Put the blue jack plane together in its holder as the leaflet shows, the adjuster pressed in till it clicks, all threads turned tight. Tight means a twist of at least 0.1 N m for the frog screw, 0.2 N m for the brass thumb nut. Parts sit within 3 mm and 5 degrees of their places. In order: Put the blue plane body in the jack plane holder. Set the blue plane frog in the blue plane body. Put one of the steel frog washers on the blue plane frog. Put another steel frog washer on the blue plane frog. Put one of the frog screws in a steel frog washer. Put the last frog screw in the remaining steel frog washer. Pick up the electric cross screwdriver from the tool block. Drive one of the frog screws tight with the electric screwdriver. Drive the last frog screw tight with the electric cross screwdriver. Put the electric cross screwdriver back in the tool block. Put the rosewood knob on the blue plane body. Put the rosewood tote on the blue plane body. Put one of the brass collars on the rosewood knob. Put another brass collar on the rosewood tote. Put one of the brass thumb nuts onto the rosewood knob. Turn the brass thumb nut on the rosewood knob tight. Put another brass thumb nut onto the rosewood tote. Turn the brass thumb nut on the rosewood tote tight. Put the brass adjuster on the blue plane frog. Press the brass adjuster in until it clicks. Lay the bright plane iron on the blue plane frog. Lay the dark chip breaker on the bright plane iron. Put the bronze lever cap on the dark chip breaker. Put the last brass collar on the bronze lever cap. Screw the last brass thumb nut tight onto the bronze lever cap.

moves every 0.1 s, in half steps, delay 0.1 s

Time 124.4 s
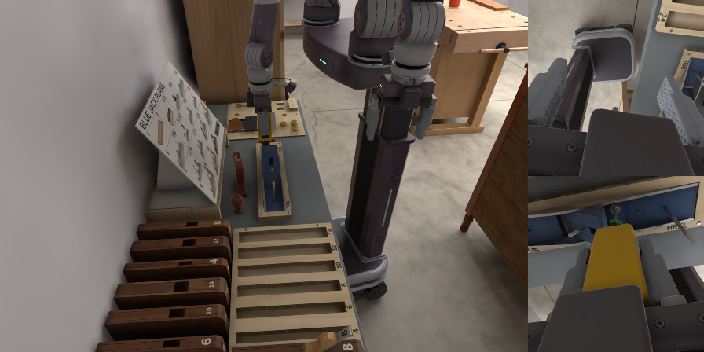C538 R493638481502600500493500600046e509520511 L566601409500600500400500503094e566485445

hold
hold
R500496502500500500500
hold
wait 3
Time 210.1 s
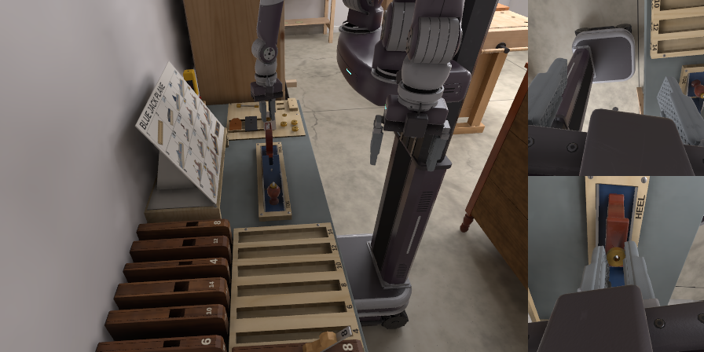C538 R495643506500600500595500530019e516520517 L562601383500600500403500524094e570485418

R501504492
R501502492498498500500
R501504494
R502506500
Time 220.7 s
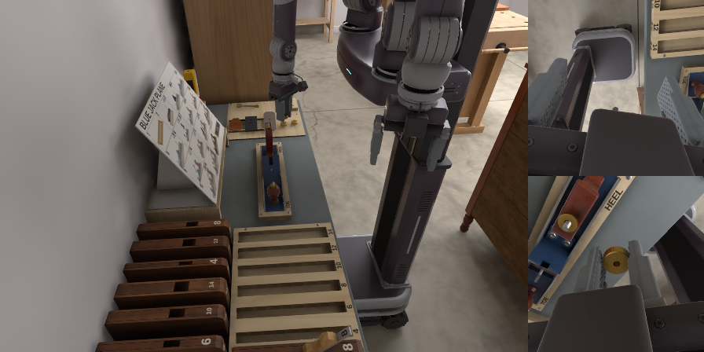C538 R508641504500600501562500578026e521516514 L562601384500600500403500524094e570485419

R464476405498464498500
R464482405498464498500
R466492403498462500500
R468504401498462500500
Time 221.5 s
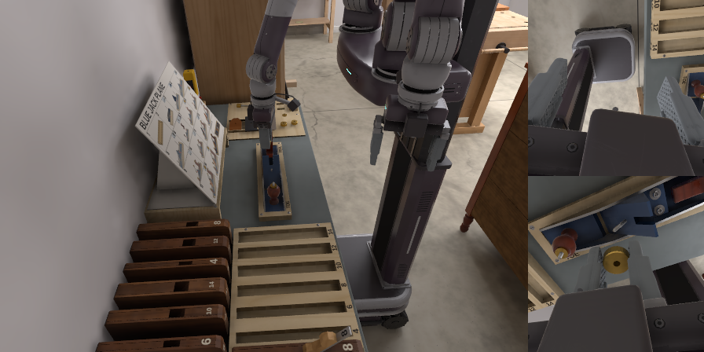C538 R494643458501600501508499600026e522531490 L562601383500600500403500524094e570485419

R494550420498478502500
R499550432498486502500
R503540447496492500500
R502524464496496500500
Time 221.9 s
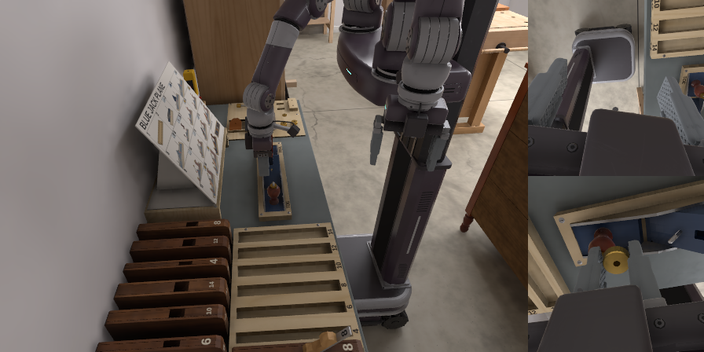C538 R493653443501600502496498600026e523545484 L562601383500600500403500524094e570485419

R502510482
hold
hold
hold
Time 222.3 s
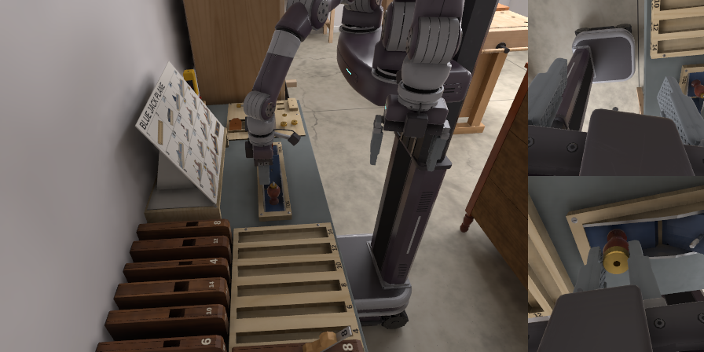C538 R493655440500600500495500600026e524551482 L562601384500600500403500524094e570485419

R504498502
R508500501
R512500503
R512500503
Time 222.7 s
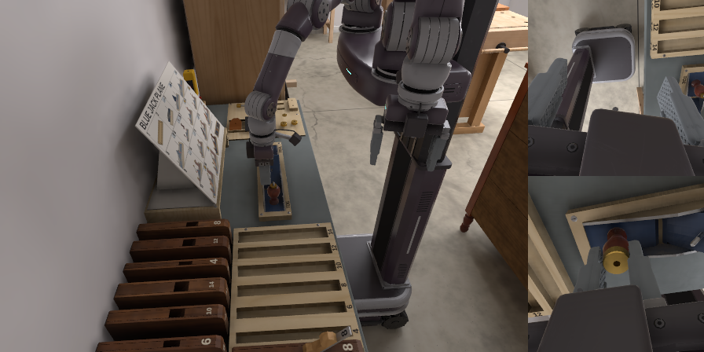C538 R494655440500600500495500600026e525551482 L562601383500600500403500524094e570485419

R512500503
R512500503
R512500501
R512500501
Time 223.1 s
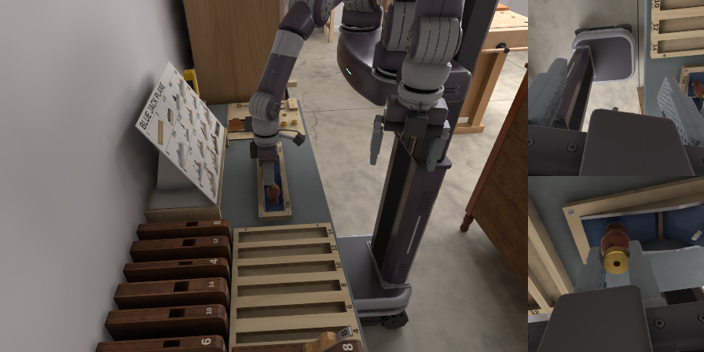C538 R496656440500600500495500600026e525550481 L562601383500600500403500524094e570485419

R514500503
R512498503
R508500501
R504504502
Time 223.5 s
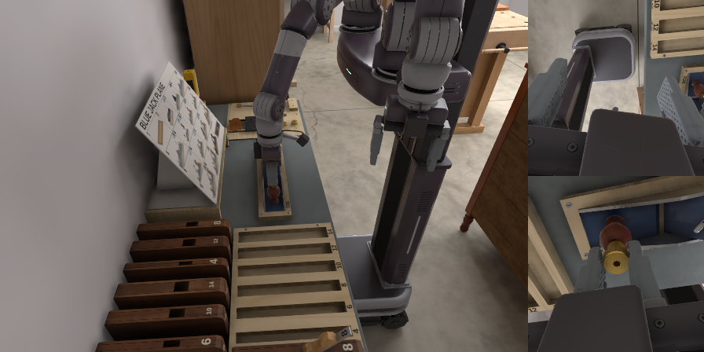C538 R499656440500600500495500600026e526549481 L562601383500600500403500524094e570485419

R502508502
R502508502
R500506502
R500506502
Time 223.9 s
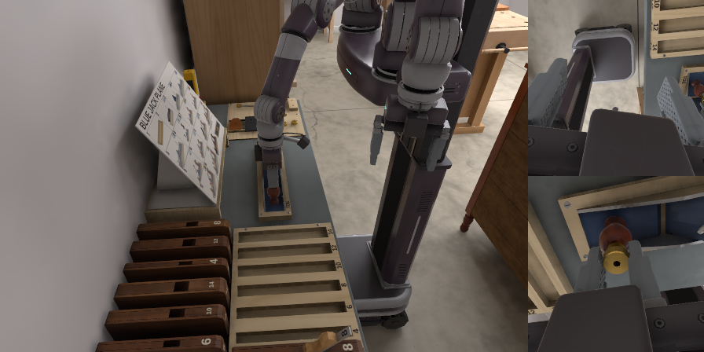C538 R499658439500600500495500600026e527551480 L562601383500600500403500524094e570485419

R502506502
R500508502
R500498502
hold
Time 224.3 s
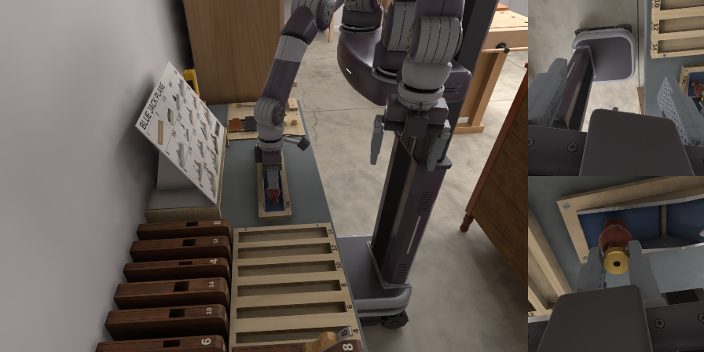C538 R499659439500600500495500600026e527552480 L562601384500600500403500524094e570485419

hold
hold
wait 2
R500498502500500500510
R500498502500500502503
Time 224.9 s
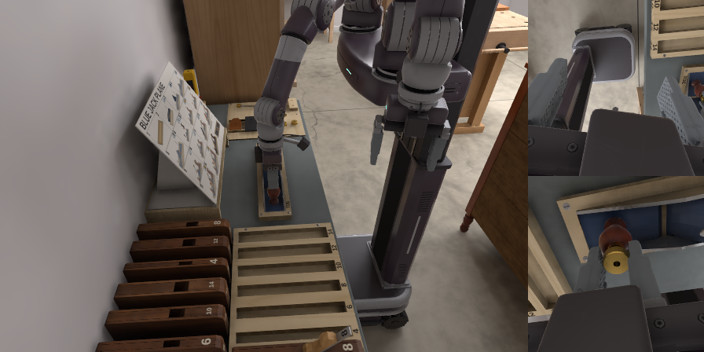C538 R499659439500600500495500600026e527552480 L562601383500600500403500524094e570485419

hold
hold
hold
R511498505
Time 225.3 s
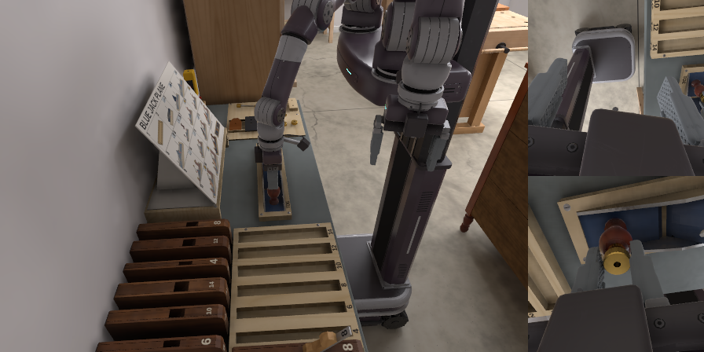C538 R499659439500600500495500600029e527552480 L562601383500600500403500524094e570485419

R525498509
R507498509
R468500505
R460500500
